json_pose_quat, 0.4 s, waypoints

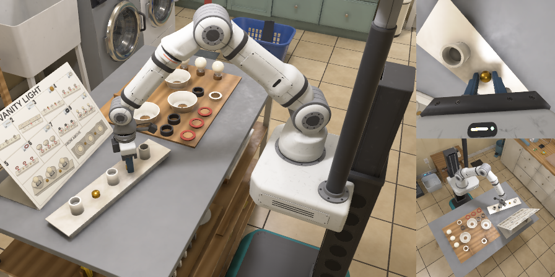R 564 246 42, 0 0 -100, -65 76 0, 30. Base. Camera -62 1081 1015, 29 -71 -64, -92 -40 2
{"arm": {"position": [0.564, 0.246, 0.042], "rotation": [0.001, 0.344, -0.939, -0.001], "gripper": 0.030}, "base": [0.000, 0.000, 0.000]}

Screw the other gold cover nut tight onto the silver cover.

{"arm": {"position": [0.564, 0.247, 0.042], "rotation": [0.001, 0.436, -0.900, -0.001], "gripper": 0.038}}
